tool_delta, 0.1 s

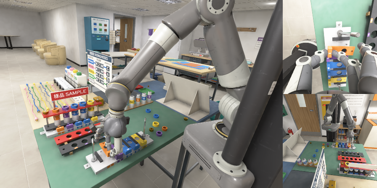R -94 470 503, -10 99 -2, -57 -4 82, 9, tips 0 -17 176, 30 94 176, 0 15 178, -30 95 176. Base. Camera 1347, 3 37 93, 100 -8 0

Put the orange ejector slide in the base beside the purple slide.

R508491510501501491491t500510496i500501500m500486494 B500500500
